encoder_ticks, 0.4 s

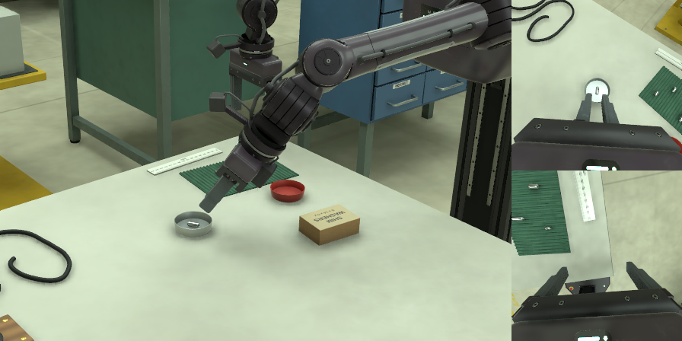R joints 115 33 -117 101 -74 18 156, 489 -151 56, 0 0 -100, 0 -100 0, 110. L joints 100 16 -124 43 -33 36 90, 764 111 58, 36 -45 -82, -78 -63 0, 18. Torso joints 662. Camera 1421 1093 670, -54 -72 -43, -80 59 2
3360,2423,722,3199,1206,2254,3821,110,3180,2225,639,2543,1670,2452,3077,18,662

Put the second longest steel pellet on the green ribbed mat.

3360,2422,722,3198,1206,2254,3821,110,3144,2184,633,2477,1683,2467,3076,18,662
